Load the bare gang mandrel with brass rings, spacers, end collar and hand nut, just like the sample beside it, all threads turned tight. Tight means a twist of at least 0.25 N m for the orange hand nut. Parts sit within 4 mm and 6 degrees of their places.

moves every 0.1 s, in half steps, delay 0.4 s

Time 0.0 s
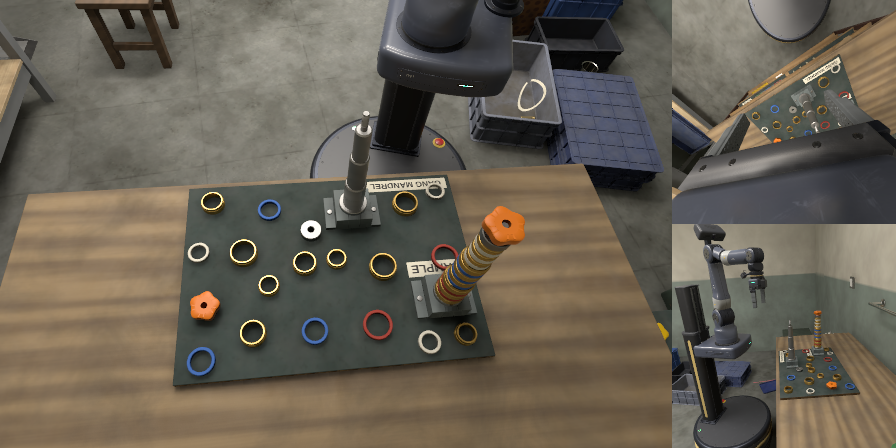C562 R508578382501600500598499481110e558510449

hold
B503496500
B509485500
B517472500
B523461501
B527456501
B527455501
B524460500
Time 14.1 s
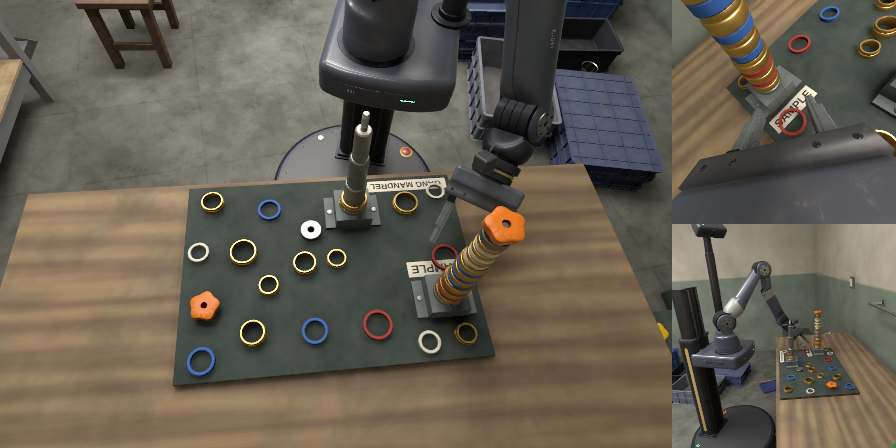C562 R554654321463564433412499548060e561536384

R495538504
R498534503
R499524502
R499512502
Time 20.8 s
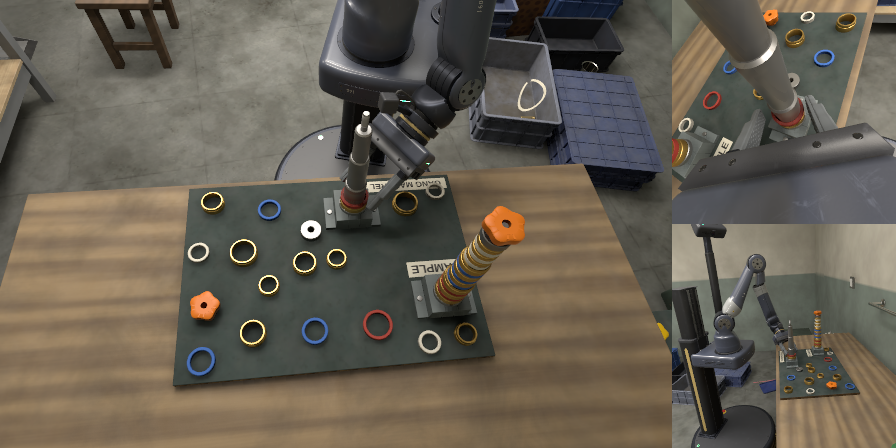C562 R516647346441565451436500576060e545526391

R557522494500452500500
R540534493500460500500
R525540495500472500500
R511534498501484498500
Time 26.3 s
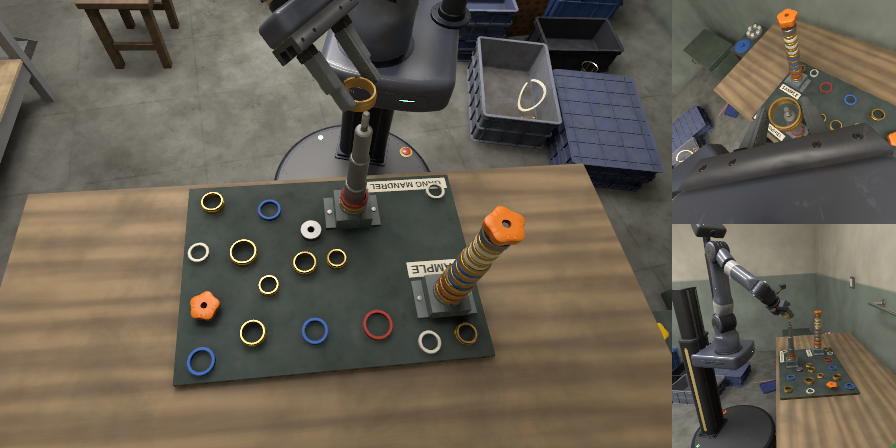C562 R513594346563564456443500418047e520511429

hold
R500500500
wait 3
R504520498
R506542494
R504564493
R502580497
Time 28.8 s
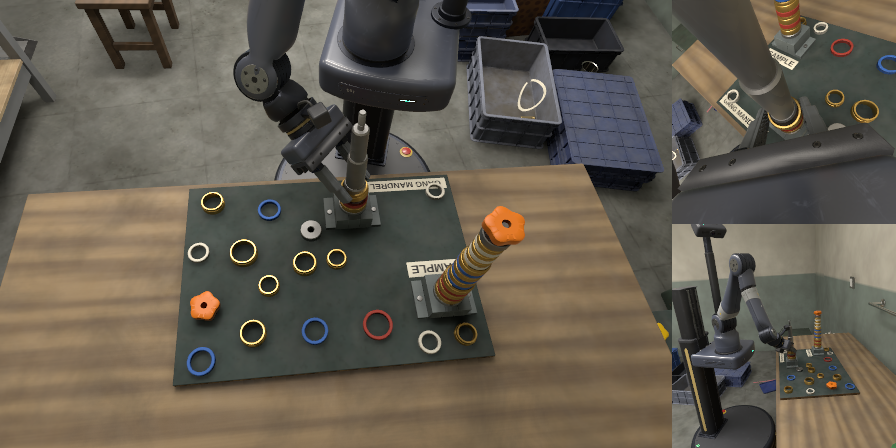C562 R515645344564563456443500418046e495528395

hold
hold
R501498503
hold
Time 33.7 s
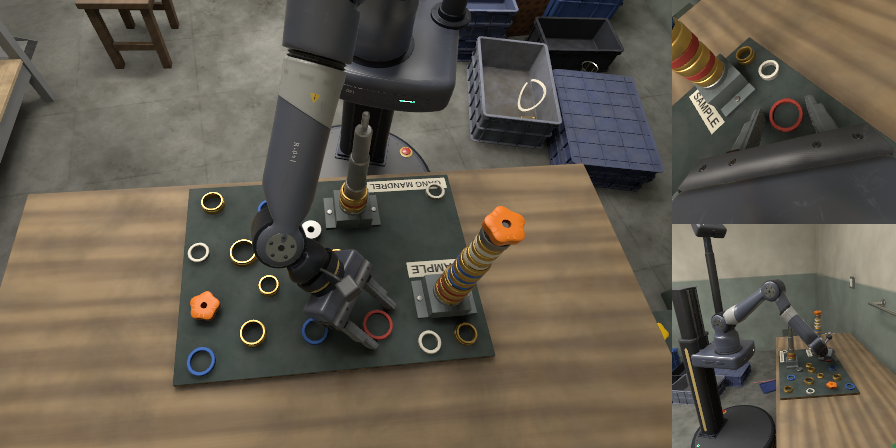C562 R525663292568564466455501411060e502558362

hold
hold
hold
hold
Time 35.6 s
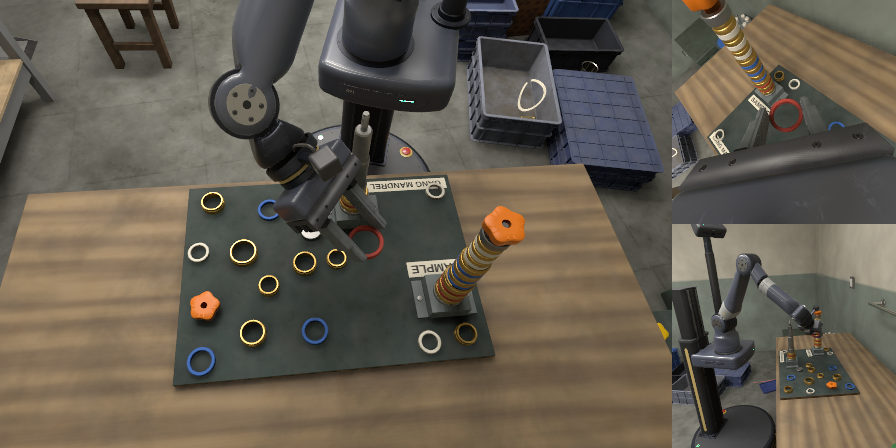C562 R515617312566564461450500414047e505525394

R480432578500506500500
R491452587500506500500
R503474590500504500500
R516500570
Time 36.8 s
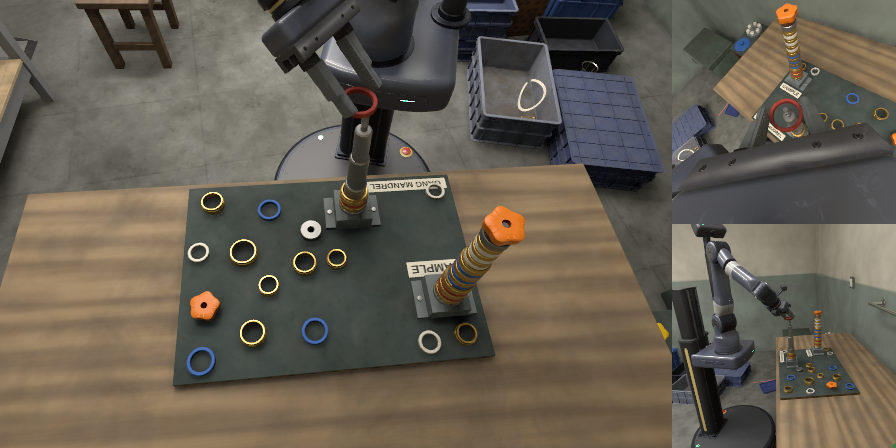C562 R513595346563565456443500418047e519511428

hold
R500502500
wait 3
R509514497
R517534492
R512558493
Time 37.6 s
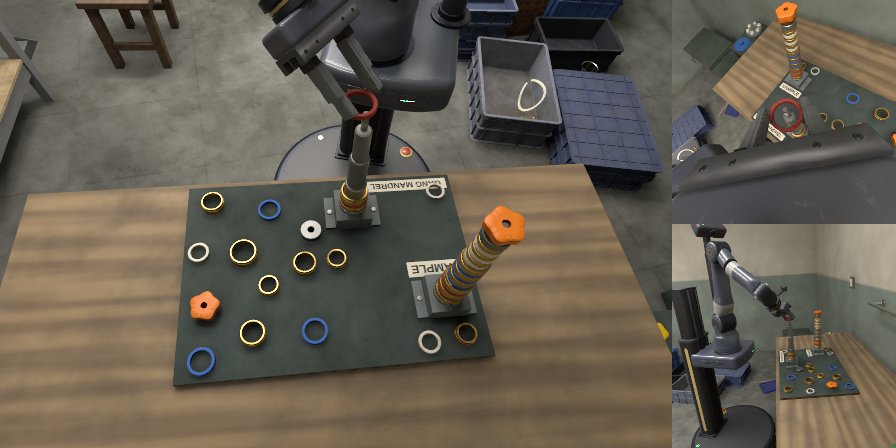C562 R513596346563565456443500418047e519511428

R502576497
R500586500
R499586502
R499584502
R499582502
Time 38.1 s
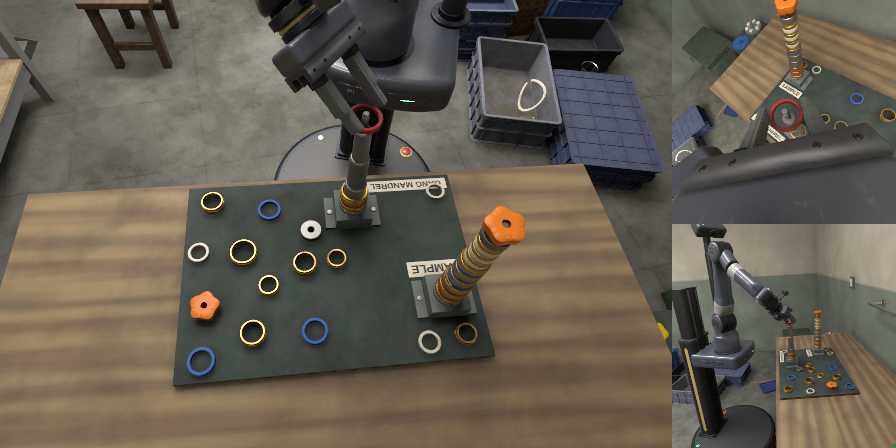C562 R516605344563564456443501418047e515513421

R499570502
R499558502
R499548502
R500540500
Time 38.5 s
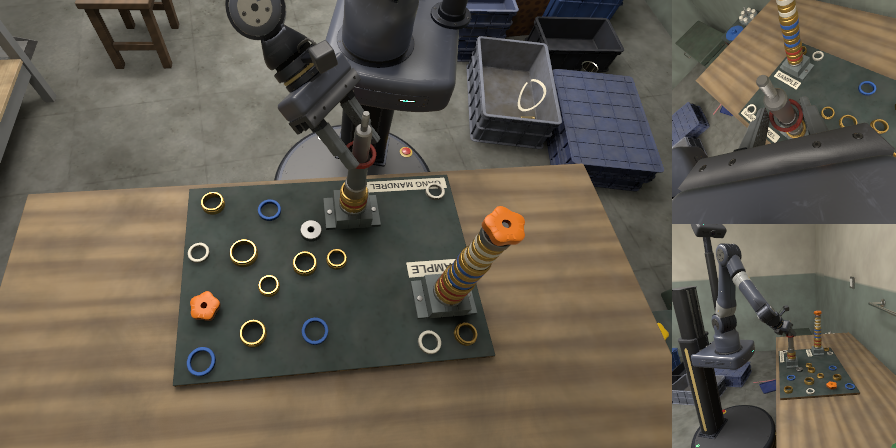C562 R516622344563564456443501418047e508516412

R500534500
R499528502
R501520503
R501510503500500500513
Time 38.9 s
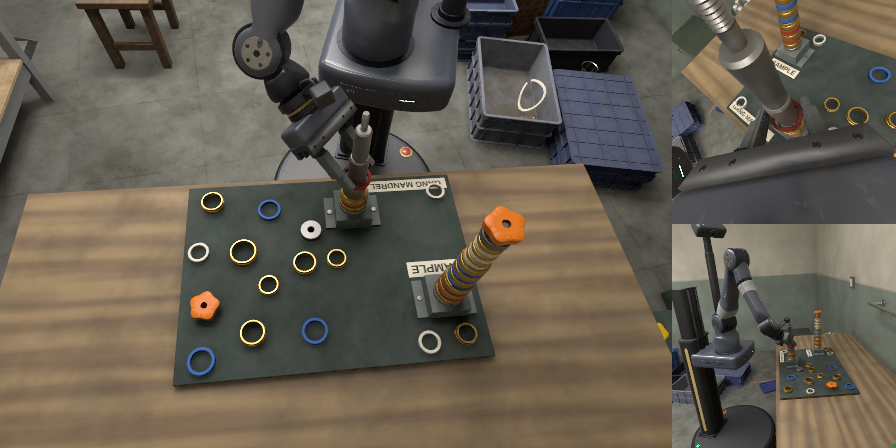C562 R516637344563564456442500418047e500523400

R499504502
hold
hold
hold
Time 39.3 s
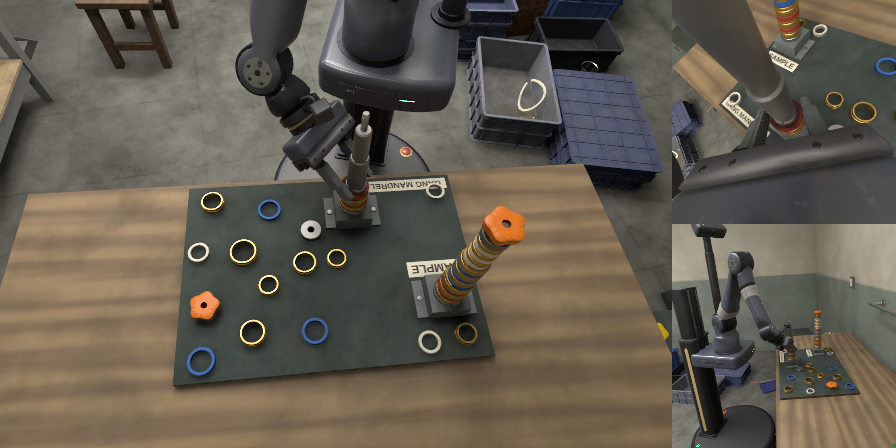C562 R516642344563564456442500418047e497526396

hold
hold
hold
R503498499
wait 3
R492496504
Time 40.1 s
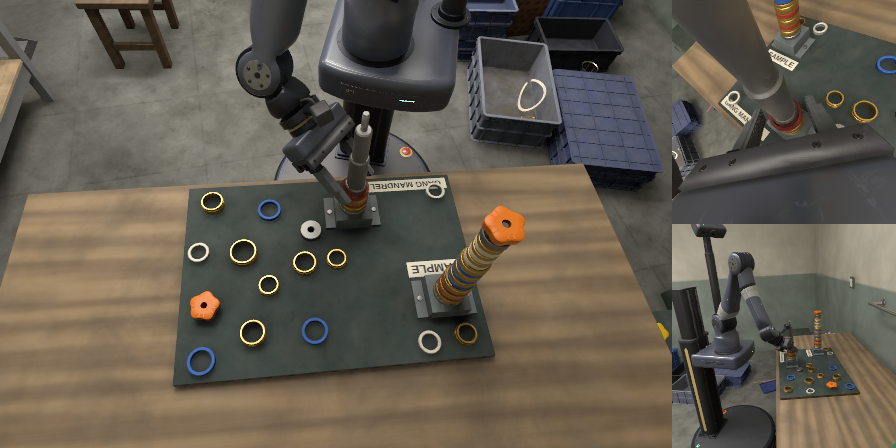C562 R516643344563565456442500418060e497526396

R482490510
R462484511
R442480505
R422484487500502500500
R415492468500506500500
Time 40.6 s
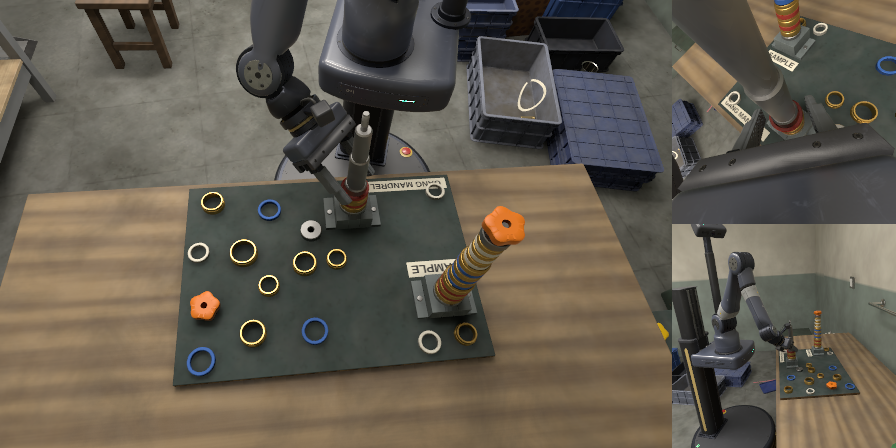C562 R515642345563565456442500418060e497526398

R413502455500514500500
R415506447500518500500
R417514443499520502500
R420524443499522502500
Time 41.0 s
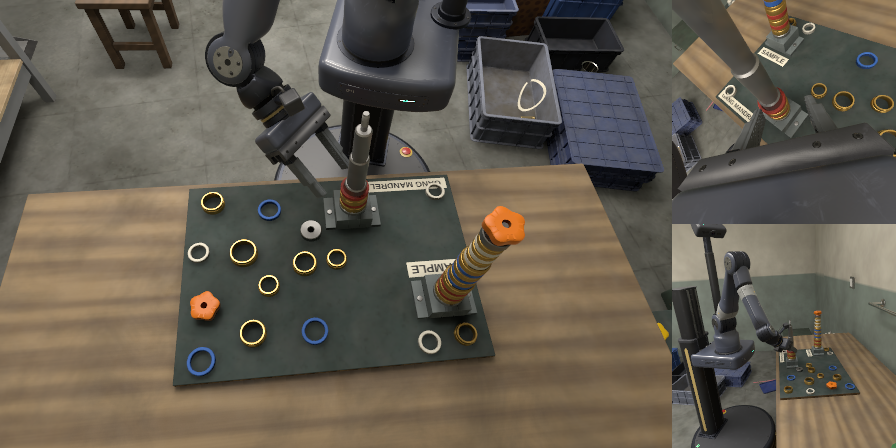C562 R501638343562564455441500419060e491527400

R424534445500522500500
R433542453500518500500
R452542468499514502500
R472540481
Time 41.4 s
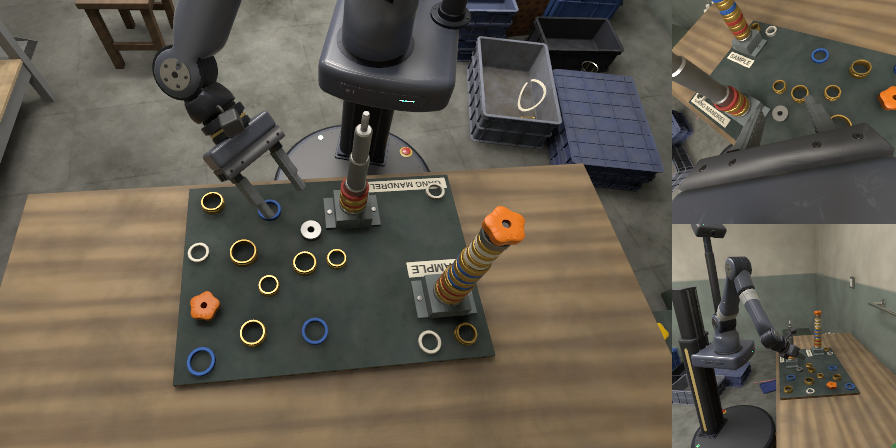C562 R482641332556564448431500427060e483534395

R488528492
R497516498
R500506500
R502502501500502500500
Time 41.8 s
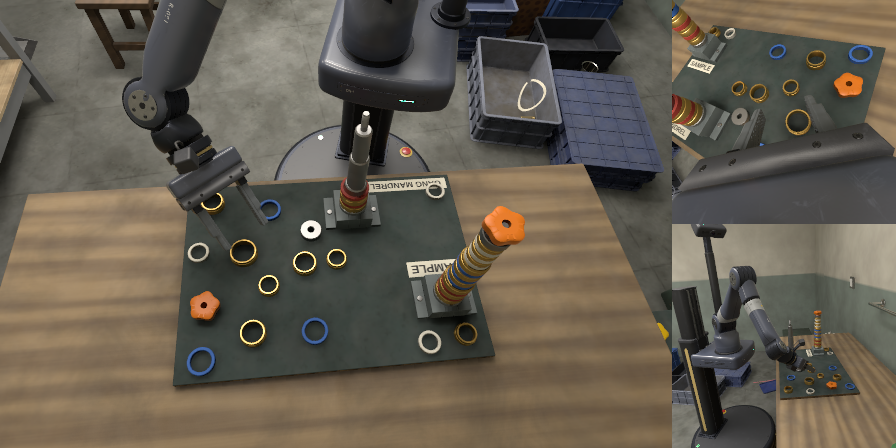C562 R469650323549565442423501436060e475544390

hold
hold
R502514501
R503530502
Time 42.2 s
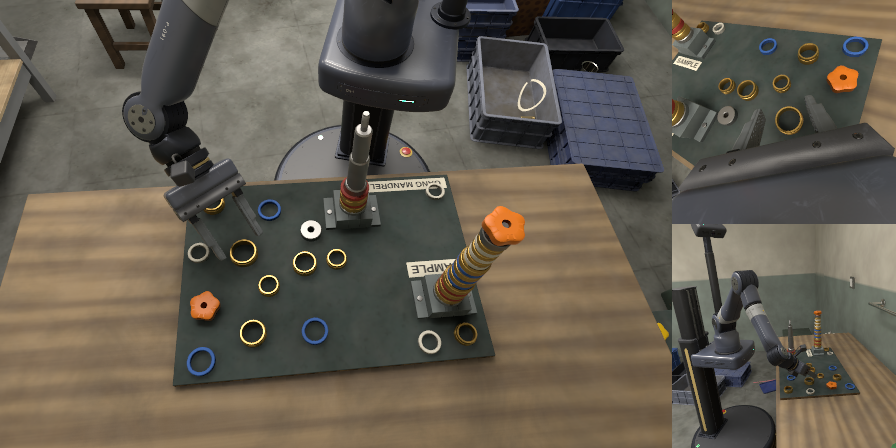C562 R468653322549565441423500436060e474545389

R503538502
R502534501
R500524500
R502514501
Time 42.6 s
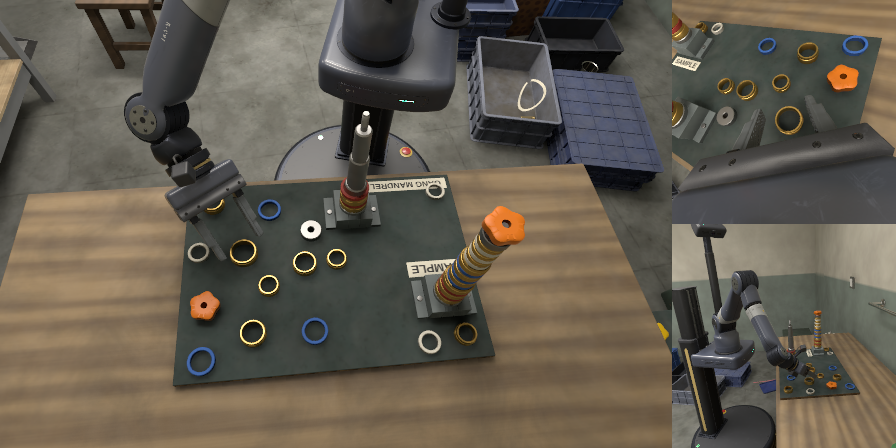C562 R468656322548565441422500437060e473547388

hold
hold
R499498502500500500476
hold
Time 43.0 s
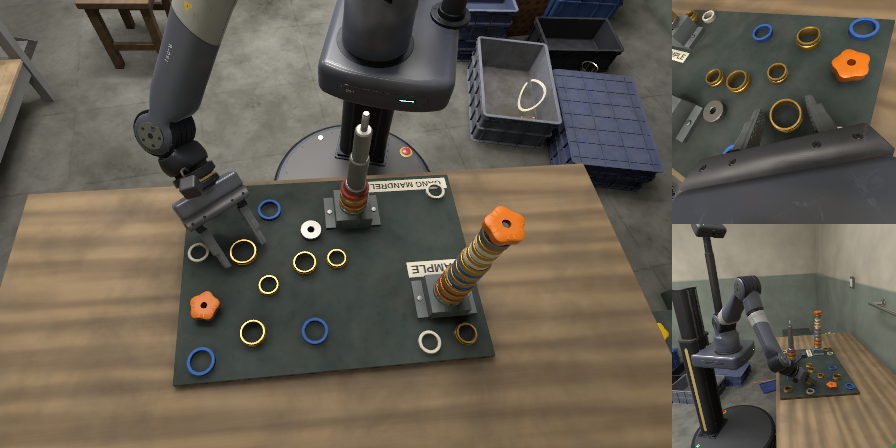C562 R468662322549565441423500437060e471551386

hold
hold
hold
hold
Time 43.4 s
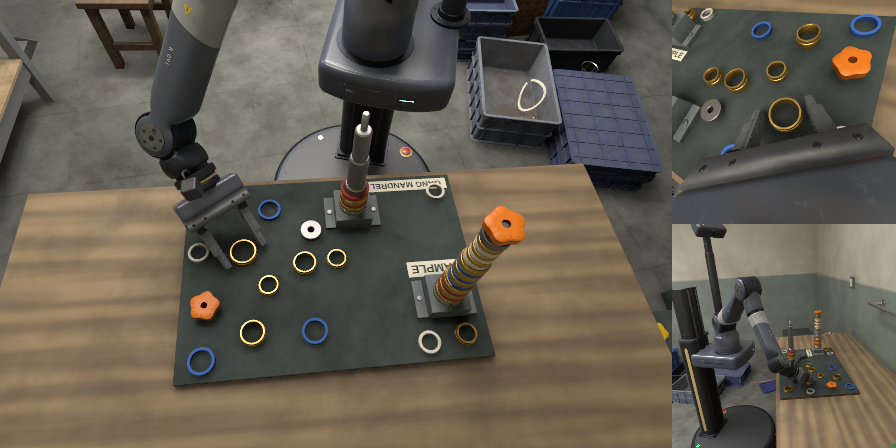C562 R468663322548565441423500437054e471552386

R503488502
R505474503
R512446510500498500500
R521422519500496500500
R530406524498492499500
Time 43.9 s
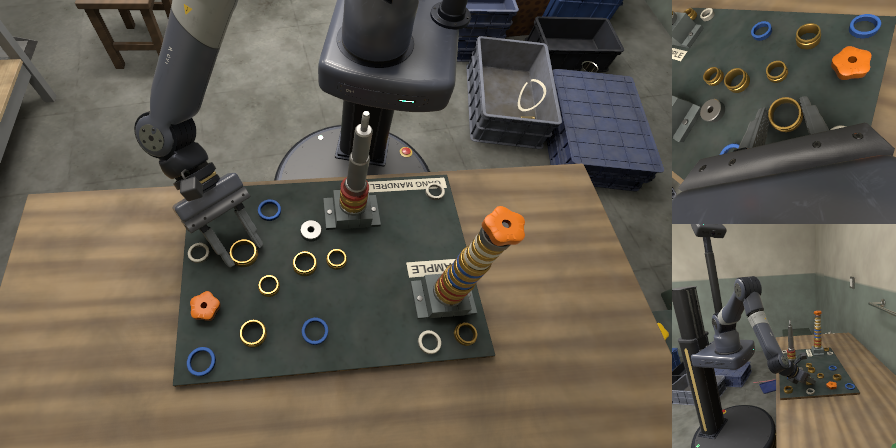C562 R468663322548565441422500437047e471552386

R538402530498486499500
R542402535500484500500
R545404537500484500500
R547404538500482500500
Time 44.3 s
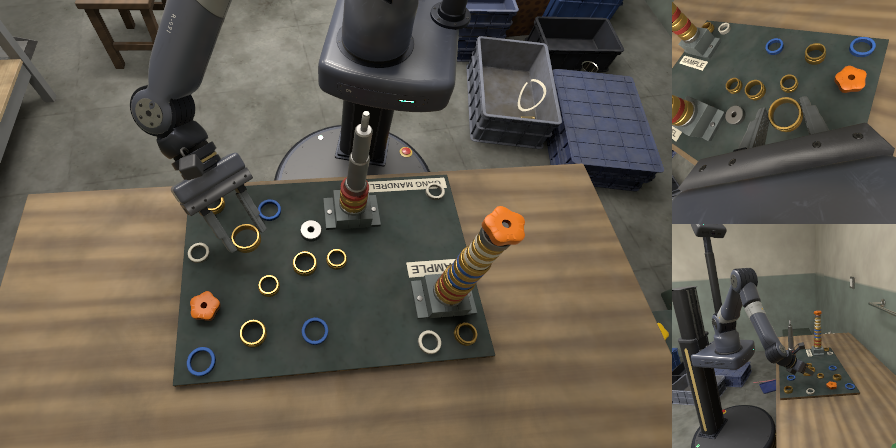C562 R473647325550564442424500434047e478539393

R549404539501482498500
R549406539501482498500
R551408538500482500500
R554408538500482500500
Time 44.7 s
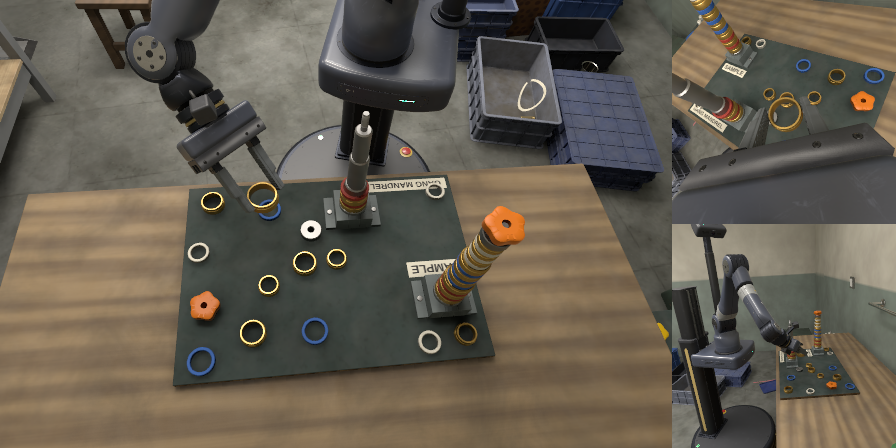C562 R482626333556565449433500426047e490526403

R560410537499482497500
R571422530499488497500
R578434523500492500500
R573464512
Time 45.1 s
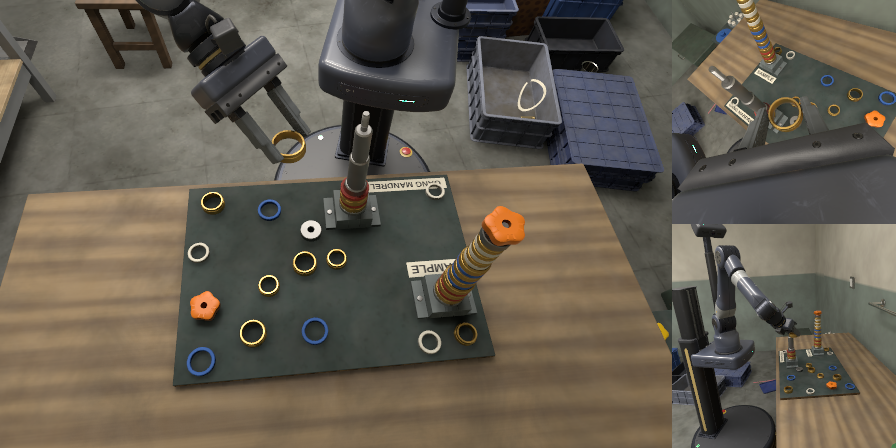C562 R493605341562565457443500418047e504516415

R561490502
R538506496
R518510495
hold
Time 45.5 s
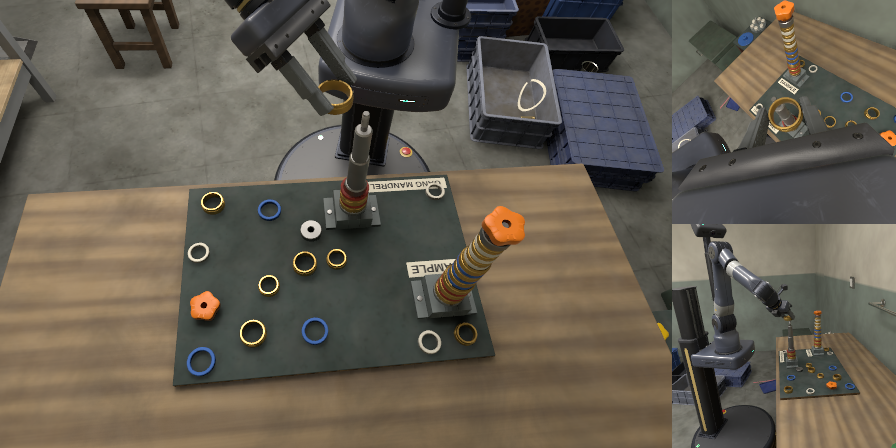C562 R509592346565565461449500414047e517512426

R500502500
hold
hold
R504516498
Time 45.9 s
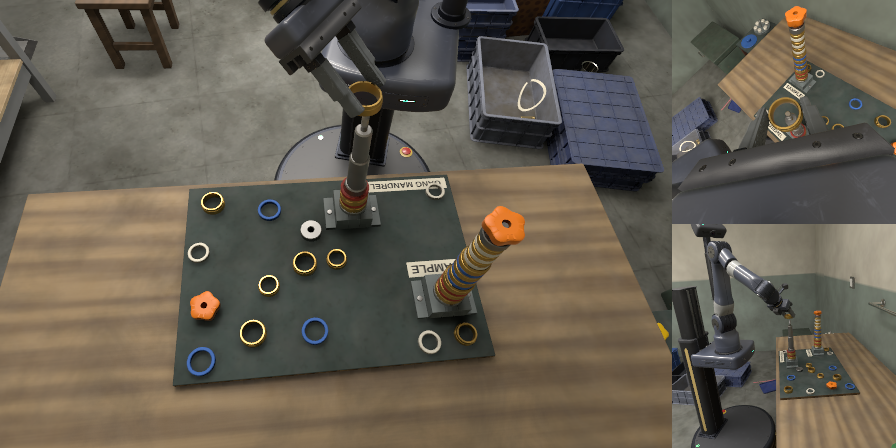C562 R515594345566565461449500414047e518511427

R507536497
R505558496
R502574497
R500582500
R499580502
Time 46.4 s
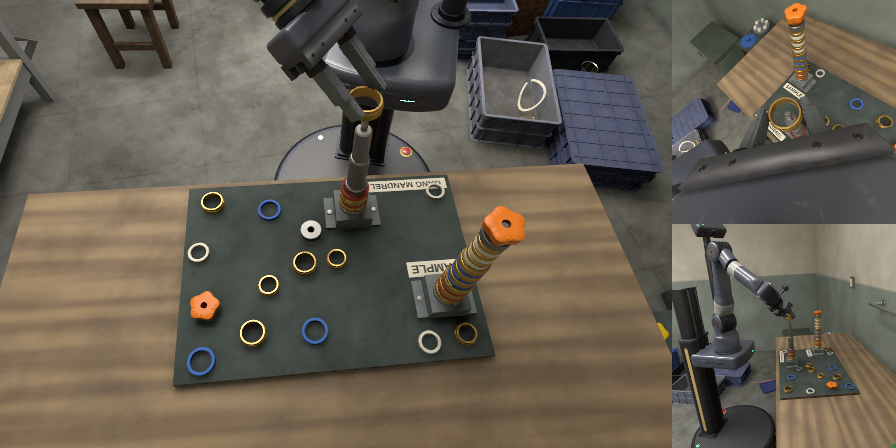C562 R516598345566565461449500414047e517512425

R499580502500500500500
R499580502
R499572502
R499562502
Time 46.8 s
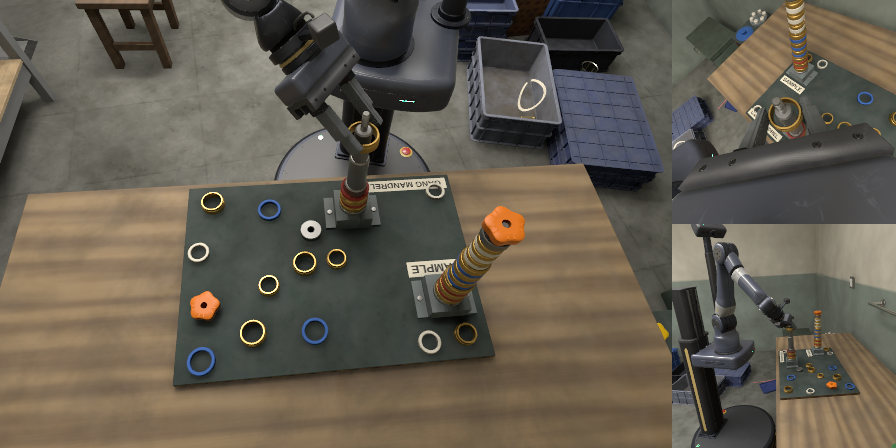C562 R516615344566564461449500414047e510515415

R502552501
R502542501
R499532502
R499526502
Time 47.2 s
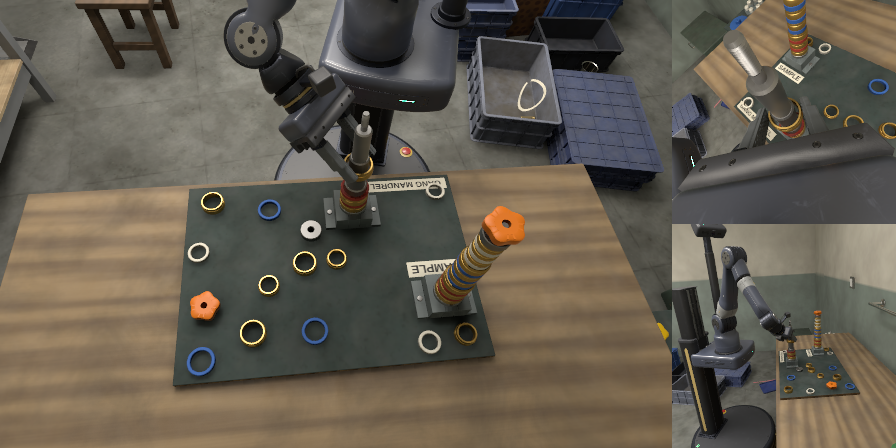C562 R516631344566564461449500414047e502521403

R499518502
R500510500500500500513
hold
hold
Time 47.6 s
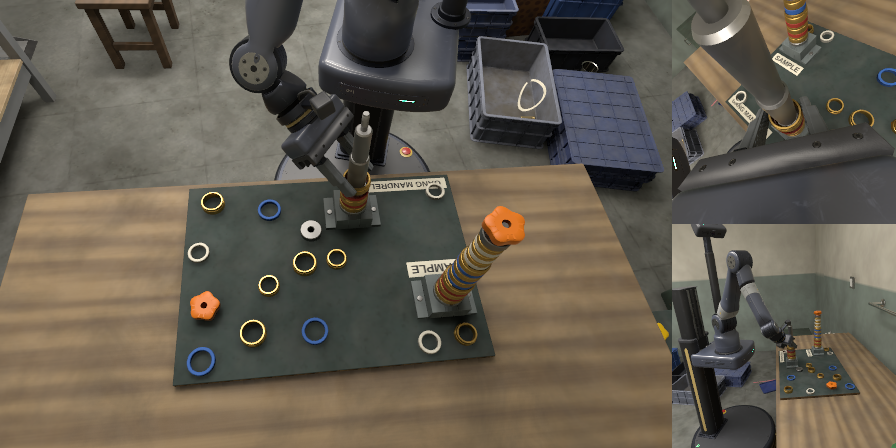C562 R516639344566564461449500414047e498525398

hold
hold
hold
R491494506
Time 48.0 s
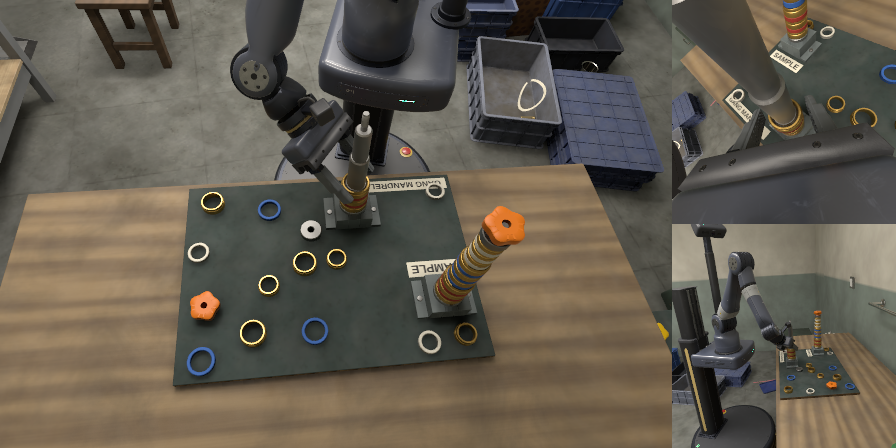C562 R516641344566564461449500414060e498526397

R482488510
R458480509
R438476503500500500495
R428478474
R434484440500502500500
R461498414500504500500
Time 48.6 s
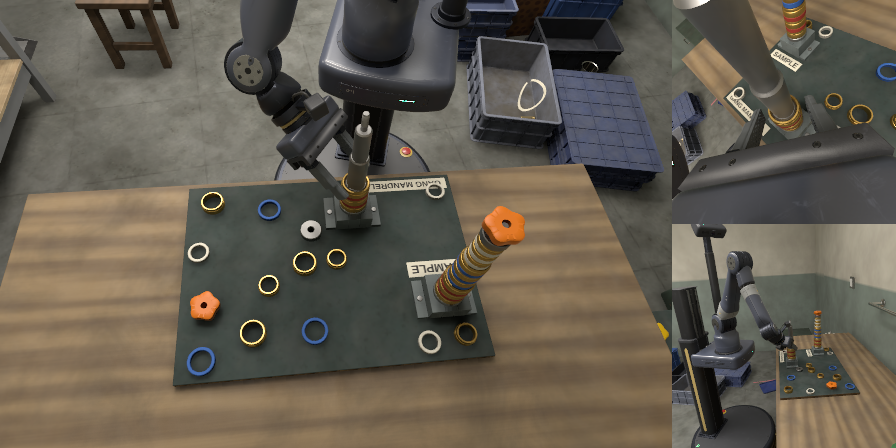C562 R511638345566564461449500414060e496525399

R485510402500506500500
R500518397
R505524398499504502500
R506530399497506501500
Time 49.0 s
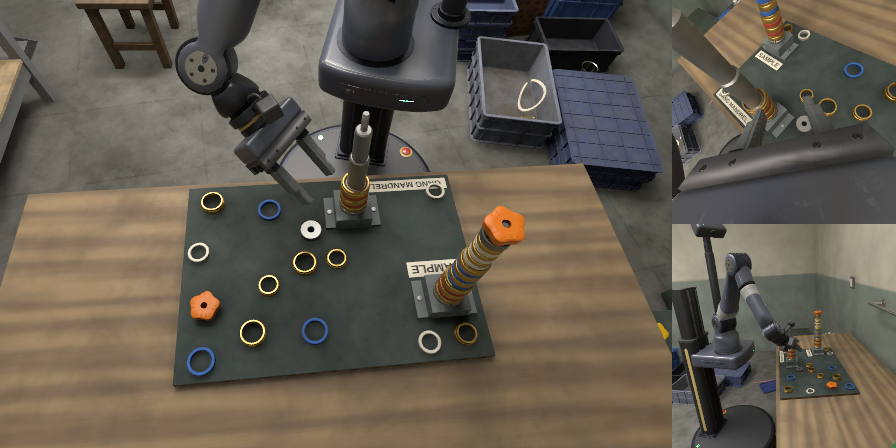C562 R498635334565564460448500415055e492529396

R509534403498506499500
R509538403
R510540408
R507538431497504501500
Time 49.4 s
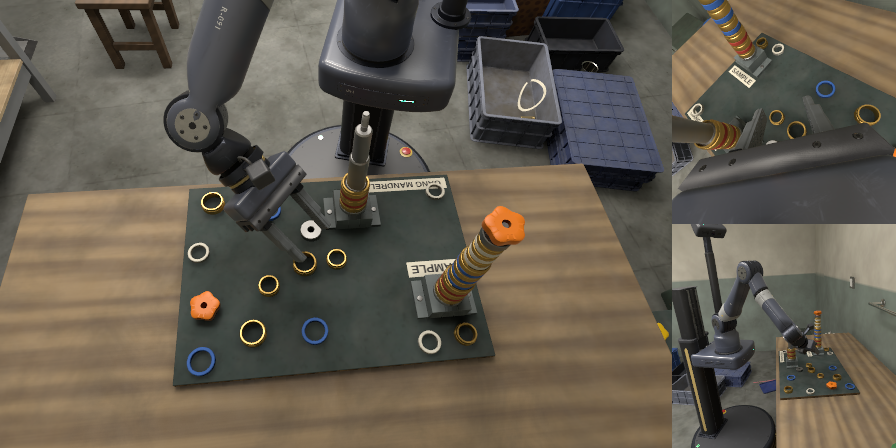C562 R498641312564565458445500416055e491538383

R506536454
R504526476
R502518489500500500500
hold
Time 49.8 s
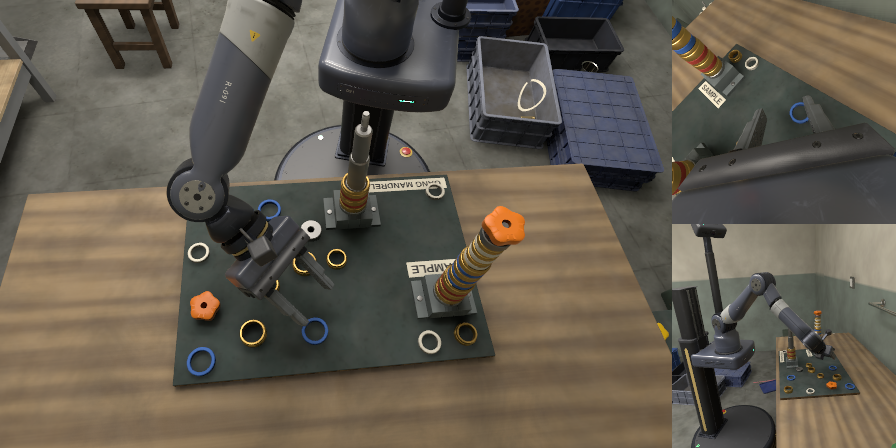C562 R500649293563564457444501417055e491552371

hold
hold
hold
R501514503
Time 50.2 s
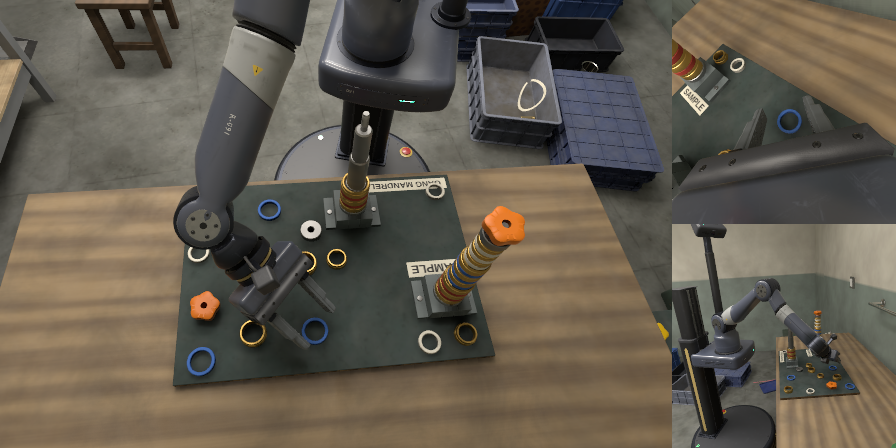C562 R500654289563564457443501418055e490556368

R501530503
R501536503
R501532503
R501524503
R501512503
